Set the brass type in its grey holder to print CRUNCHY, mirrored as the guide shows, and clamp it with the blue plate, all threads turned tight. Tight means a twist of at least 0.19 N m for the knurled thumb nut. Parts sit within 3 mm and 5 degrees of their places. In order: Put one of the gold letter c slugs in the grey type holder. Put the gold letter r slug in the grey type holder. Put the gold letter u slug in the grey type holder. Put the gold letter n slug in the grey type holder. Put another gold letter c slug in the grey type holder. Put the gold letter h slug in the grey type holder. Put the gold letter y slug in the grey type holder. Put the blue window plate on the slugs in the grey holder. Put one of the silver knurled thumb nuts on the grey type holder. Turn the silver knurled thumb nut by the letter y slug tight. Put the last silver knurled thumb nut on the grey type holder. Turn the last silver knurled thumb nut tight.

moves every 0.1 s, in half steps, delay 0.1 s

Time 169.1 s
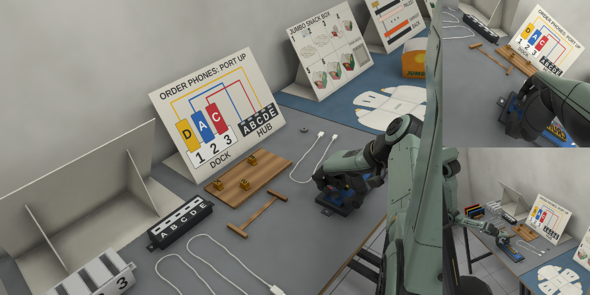C534 R554658415497600502431496572018t523532629i523585631m508553589r486549579e550599314

R505500533i500495499
R466498538i500497500
R458498510i500499500
R467500479i500501500
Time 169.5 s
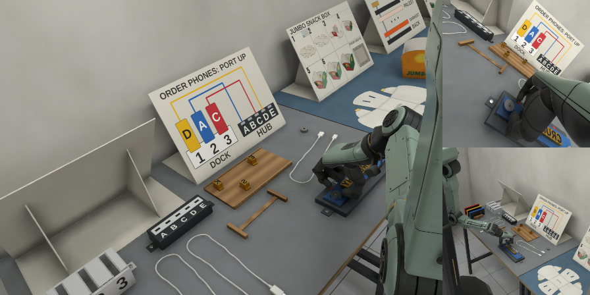C534 R553657422498600502431497572018t522530629i523581630m508553589r486549579e553599321

R462500468t503501500i500501500
R456502467t507502499
R483504463t509504498
R519506464t508505497
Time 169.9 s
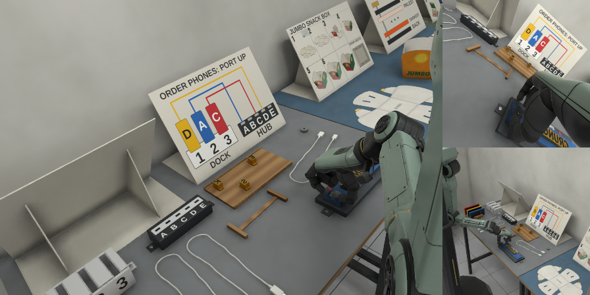C534 R548657416498600502431497572019t521529630i523582630m508553589r486549579e552599315

R536504489t501501499
R536500519t499500500
R538500528t498499501
R541500524i500497499
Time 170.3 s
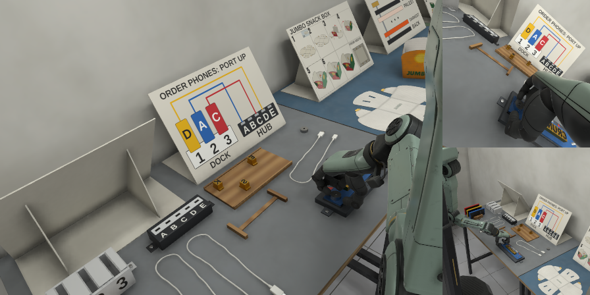C534 R553658415497600502431497572018t524532628i523585631m508553589r486549579e550599314

R515500520i500495499
R485498518500498500500t499500500i500496499
R478498509500488498500i500499500
R486500498500474498500
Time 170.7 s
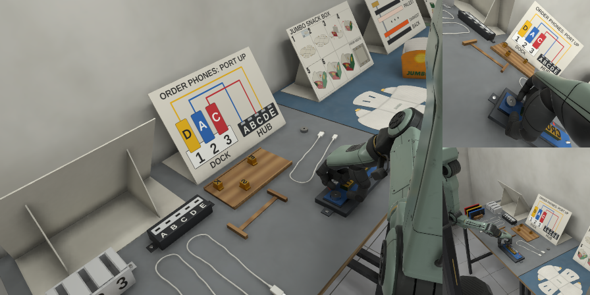C534 R556658420498600502430497571017t522531629i523581630m508553589r486549579e552599320

R487502492500452500500i500501500
R487502492500436502500
R489502492500444502500
R491500495500462502500
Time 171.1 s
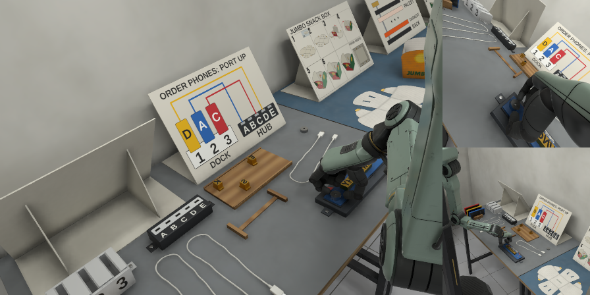C534 R553658418498600502409497541017t522531629i523582630m508553589r486549579e555600327

R495500495498480500500
hold
hold
hold
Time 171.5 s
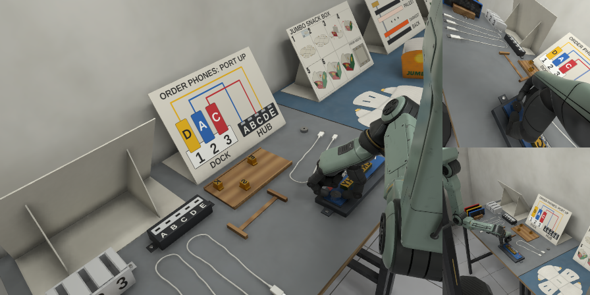C534 R552658417498600501404497528017t522531629i523582630m508553589r486549579e557599332

R500500500t500502500i500499500
R500500500500502502500t500505500i500495500
R500500500500504502500
R500500498500506500500i500495500
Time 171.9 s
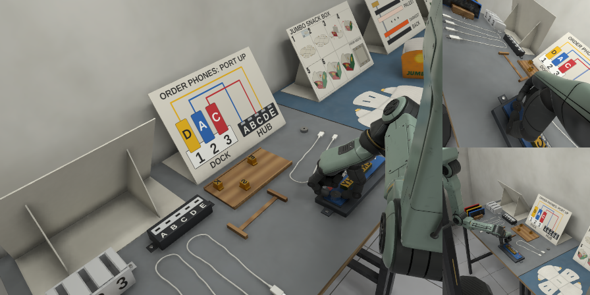C534 R552658417497600501404497529014t522533629i523580630m508553589r486549579e557599332

R498500498500510500500t500497500i500495500
R498500500500512500500t501500499i501497499
R500500500500520500500t502508496i502492496m500500497r500500497
R502500500500530500500t502516493i503487493m500500496
